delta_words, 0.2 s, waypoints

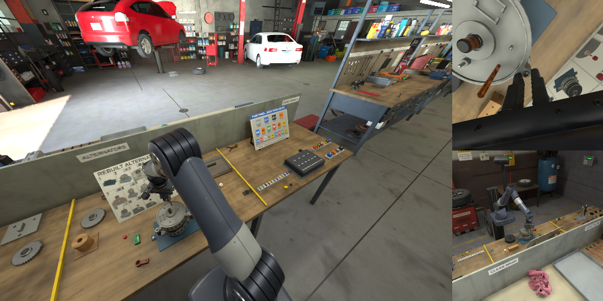R -301 674 442, 0 100 0, -100 0 9, 13. Base. Camera 821, 0 63 78, 100 0 0

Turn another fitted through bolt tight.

R up 27 near 3 ccw 1
